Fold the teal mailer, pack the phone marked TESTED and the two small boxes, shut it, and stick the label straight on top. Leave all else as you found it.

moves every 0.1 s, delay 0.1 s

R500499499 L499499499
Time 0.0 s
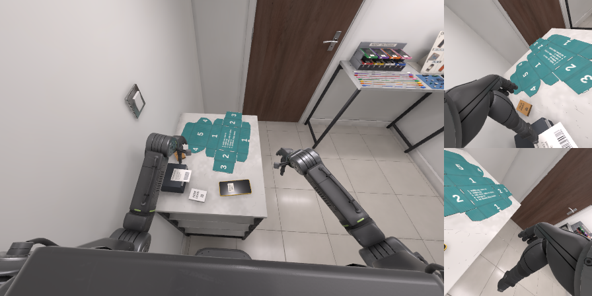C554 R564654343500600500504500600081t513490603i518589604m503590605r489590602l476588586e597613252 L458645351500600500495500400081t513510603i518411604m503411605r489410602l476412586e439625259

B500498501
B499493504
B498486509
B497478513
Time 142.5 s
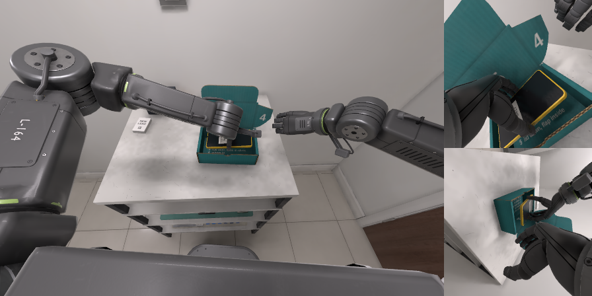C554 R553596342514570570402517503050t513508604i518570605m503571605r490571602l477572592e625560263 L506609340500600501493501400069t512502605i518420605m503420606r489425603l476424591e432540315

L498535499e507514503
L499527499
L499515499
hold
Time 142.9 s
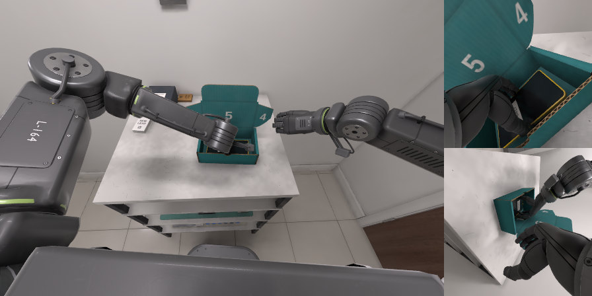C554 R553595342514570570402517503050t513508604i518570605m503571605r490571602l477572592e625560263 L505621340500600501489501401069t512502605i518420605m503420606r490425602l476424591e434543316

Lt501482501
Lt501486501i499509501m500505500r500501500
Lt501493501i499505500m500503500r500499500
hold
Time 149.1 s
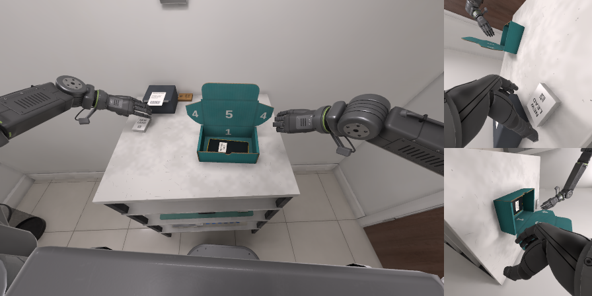C554 R553594342515570570402517503050t513508604i518570605m503571605r490571602l477572592e626560263 L416612371510586549401506509081t513509604i517413605m503413605r490413602l477416588e385555283

L501523499500500501500t499497500i500502500m500502500r500502500e505512504
L501522498t499497500m500501500r500501500e504513503
L500517499t500491501i500504501m500503500
L500512499t500499500i501500500m500501500
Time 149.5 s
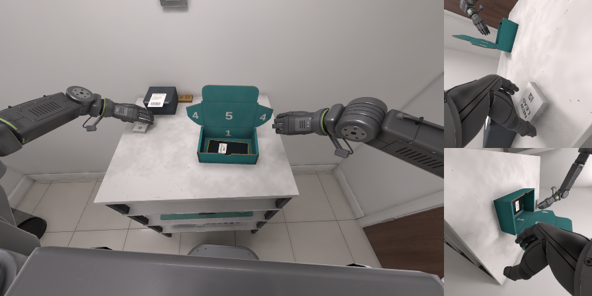C554 R553596342515570570402517503050t513508604i518570605m503571605r490571602l477572592e626560263 L416621371509587549401505509074t512502605i517417606m503416605r490417602l477417589e387560284

L501507499t500503499i500500499m500501500
Li500499499
hold
Lt500501500
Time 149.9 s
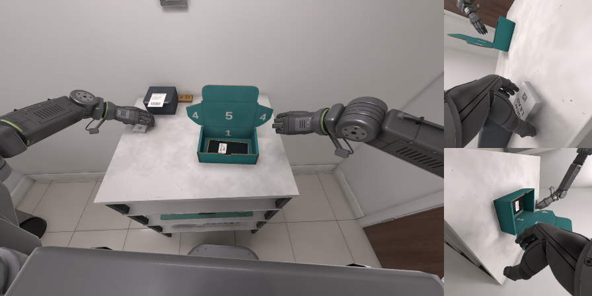C554 R553596342515570570402517503050t513508604i518570605m503571605r490571602l477572592e626560263 L416624371509587549401505509074t512504604i518417605m503417605r490417602l477417589e387561285

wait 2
Lt500495500i500506500m500505500r500505500l500502501
hold
Lt500495500i500505500m500505500r500505500l500503501
Lt500495500i500505500m500505500r500505500l500504502
Lt500495500i500506500m500505500r500505500
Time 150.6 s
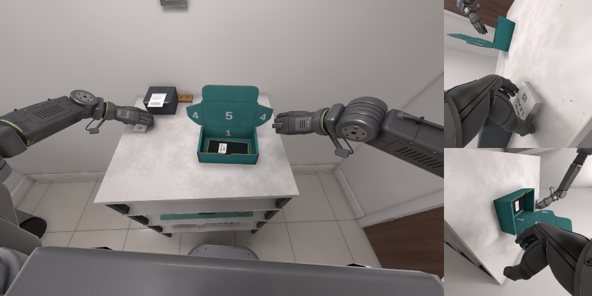C554 R553596342515570570402517503050t513508604i518570605m503571605r490571602l477572592e626560263 L416624371509587549401505509064t513499605i518423605m503422605r490422602l477420590e387561285

Lt500495500i500505500m500505500r500505500l500505502
Lt500496500i500505500m500505500r500505500l500506501
Lt500496500i500505500m500505500r500505500
Lt500496500i500505500m500505500r500505500l500504500
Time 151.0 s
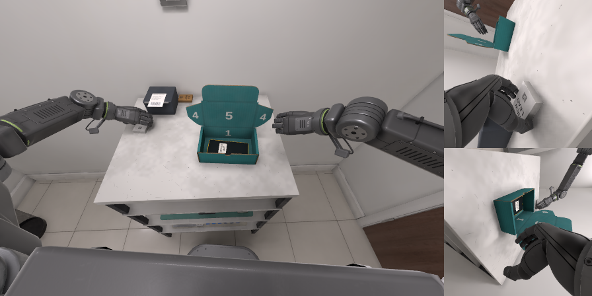C554 R553596342515570570402517503050t513508604i518570605m503571605r490571602l477572592e626560263 L416624371509587549401505509052t513494605i518429605m503428605r490428602l477426592e387561285

Lt500501500i500500501m500505500r500505500l500504500
Lt500498500i500501500m500500499r500505500l500506500
Lt500493500i500503500
L500499499t500492500
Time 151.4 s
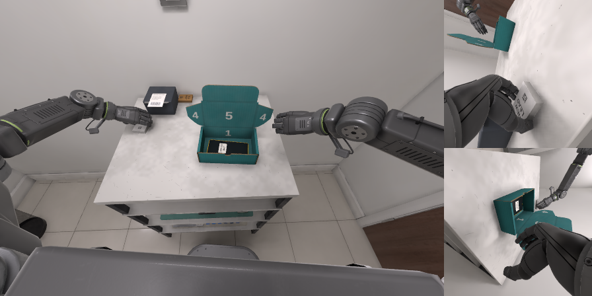C554 R553596342515570570402517503050t513508604i518570605m503571605r490571602l477572592e626560263 L416624371509587549401505509050t513494605i518431606m503431605r490434602l477432592e387561285

Lm500502501
Li500504500
Lm500503500
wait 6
L500493499
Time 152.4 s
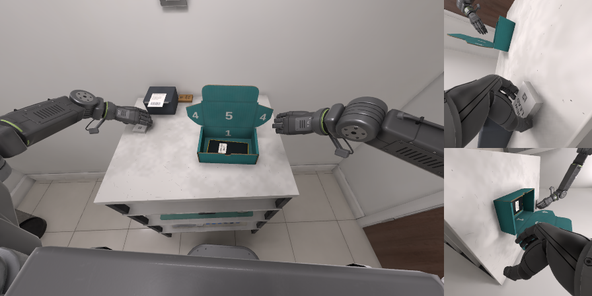C554 R553596342515570570402517503050t513508604i518570605m503571605r490571602l477572592e626560263 L416624371509587549401505509048t512492605i518431606m503431605r490436602l477434592e387561285

L500483499
L501470498
L502457497
L509452488500499500500
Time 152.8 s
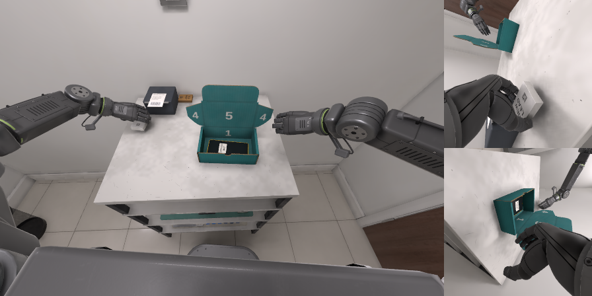C554 R553596342515570570402517503050t513508604i518570605m503571605r490571602l477572592e626560263 L416618371509587549401505509048t512492605i518431606m503431605r490436602l477434592e386559284

L522454474e483479475
L535464458500499500500e480482467
L545477446500499500500e481488463
L553488442500498500500e484494467
